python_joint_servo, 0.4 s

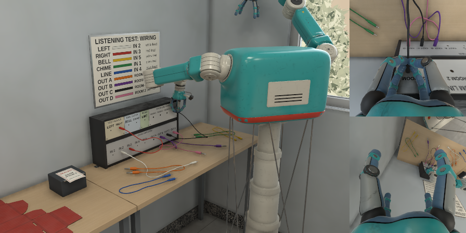R joints 136 27 -87 28 124 -115 -62, 480 -90 1487, 14 10 -98, -17 98 7, 126, tips 0 -73 123, 72 0 123, 0 72 123, -72 0 123. L joints 56 56 -60 96 68 -85 38, 497 308 957, 12 8 -99, -98 19 -10, 7, tips 0 7 120, 7 0 121, 0 -13 123, -15 0 123. Torso joints 549. Base. Camera -1316 776 1485, 93 -23 -29, -24 -97 -1
right.servo_j([2.368, 0.474, -1.525, 0.489, 2.160, -2.002, -1.082])
right.gripper.move(0.126)
right.move_thumb(0.000, -0.073, 0.123)
right.move_index(0.072, 0.000, 0.123)
right.move_middle(0.000, 0.072, 0.123)
right.move_ring(-0.072, 0.000, 0.123)
left.servo_j([0.971, 0.974, -1.042, 1.668, 1.179, -1.479, 0.669])
left.gripper.move(0.007)
left.move_thumb(0.000, 0.007, 0.120)
left.move_index(0.007, 0.000, 0.121)
left.move_middle(0.000, -0.013, 0.123)
left.move_ring(-0.015, 0.000, 0.123)
torso.move(0.549)
base.move(0.000, 0.000, 0.000)

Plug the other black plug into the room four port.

right.servo_j([2.367, 0.470, -1.526, 0.481, 2.159, -2.004, -1.086])
left.servo_j([0.973, 0.971, -1.043, 1.661, 1.183, -1.480, 0.663])
left.gripper.move(0.025)
left.move_thumb(0.000, 0.018, 0.124)
left.move_index(0.018, 0.000, 0.123)
left.move_middle(0.000, -0.020, 0.123)
left.move_ring(-0.018, 0.000, 0.123)
